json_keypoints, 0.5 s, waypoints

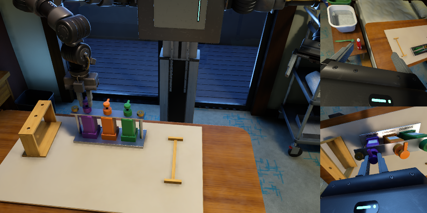R 482 -316 181, 0 0 -100, -6 100 0, 22. L 480 428 347, 69 -34 -64, -42 -91 3, 110. Base. Camera 1289 56 820, -79 -9 -61, -12 99 1
{"right": {"points": [481.8, -316.4, 301.5, 483.3, -337.3, 181.5, 480.8, -295.0, 181.5]}, "left": {"points": [397.0, 469.3, 423.3, 452.5, 369.4, 348.6, 507.4, 487.2, 345.0]}, "base": [0.0, 0.0, 0.000]}

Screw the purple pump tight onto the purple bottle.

{"right": {"points": [481.9, -316.2, 301.4, 479.7, -346.2, 181.4, 484.7, -286.0, 181.4]}, "left": {"points": [396.4, 469.4, 422.0, 452.4, 369.5, 347.8, 507.3, 487.2, 344.5]}, "base": [-0.1, 0.0, 0.000]}
